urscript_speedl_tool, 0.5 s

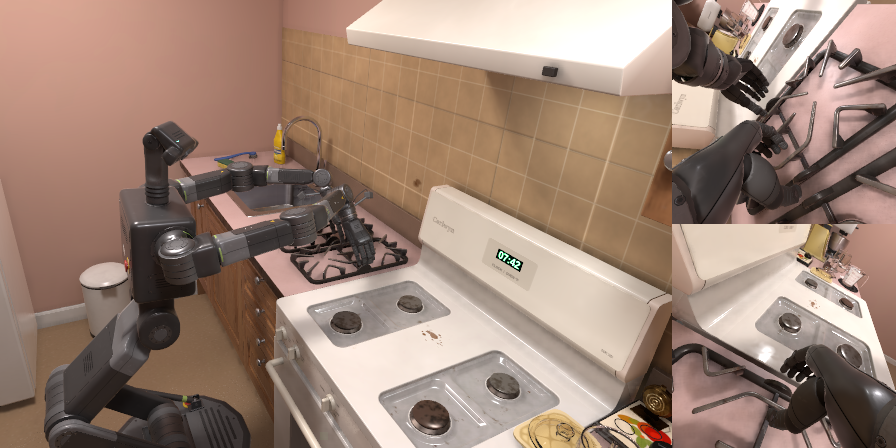R 140 782 1455, 15 97 18, 49 9 -87, 56, tips 15 12 124, 21 83 126, 4 82 125, -13 83 121, -27 85 109. L 53 783 1599, 16 97 18, -49 -9 87, 56, tips 15 -11 124, 21 -82 126, 4 -82 125, -13 -83 121, -28 -85 109. Base. Camera 1756, 2 42 91, 100 -5 0

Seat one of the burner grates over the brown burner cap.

speedl(in_tool([-0.014, 0.009, 0.059, -0.01, 0.01, 0.00]), a=5) # right
rq_move(107) # right
set_thumb([0.000, 0.000, 0.000]) # right
set_index([0.000, 0.000, 0.000]) # right
set_middle([0.000, 0.000, 0.000]) # right
set_ring([0.000, 0.000, 0.000]) # right
set_little([0.000, 0.000, 0.000]) # right
speedl(in_tool([0.014, -0.007, 0.059, 0.00, 0.00, 0.00]), a=5) # left
rq_move(107) # left
set_thumb([0.000, 0.000, 0.000]) # left
set_index([0.000, 0.000, 0.000]) # left
set_middle([0.000, 0.000, 0.000]) # left
set_ring([0.000, 0.000, 0.000]) # left
set_little([0.000, 0.000, 0.000]) # left
set_base([0.000, 0.000, 0.000])
